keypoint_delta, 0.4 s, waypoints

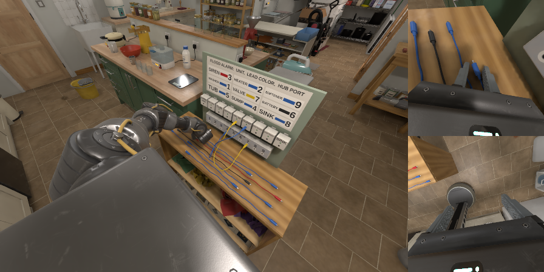R 510 303 -136, 0 100 0, 67 0 -74, 110. L -41 729 709, -21 64 74, 96 0 27, 31. Base. Head 48 47. Camera 746, 0 73 68, 100 0 0

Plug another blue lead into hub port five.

R500500501 L500503500471499492530499509 B500500500 E499500
